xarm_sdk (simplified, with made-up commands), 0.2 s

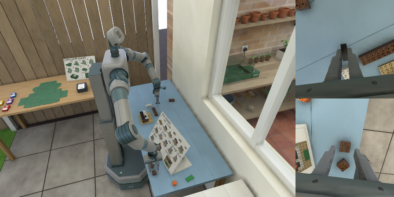R 261 -542 58, 0 0 -100, -99 -15 0, 50. L 384 265 56, 1 0 -100, -15 -99 0, 15. Base. Camera 238 -1368 1358, 2 80 -60, 99 -7 -7
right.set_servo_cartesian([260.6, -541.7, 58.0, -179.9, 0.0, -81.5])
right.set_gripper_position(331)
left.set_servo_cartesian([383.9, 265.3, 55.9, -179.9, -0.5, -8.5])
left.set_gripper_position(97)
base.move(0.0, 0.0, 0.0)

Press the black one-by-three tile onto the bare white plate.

right.set_servo_cartesian([260.7, -541.8, 57.8, -179.9, 0.0, -81.5])
left.set_servo_cartesian([332.7, 214.0, 77.4, -179.9, 0.1, -33.0])
left.set_gripper_position(0)
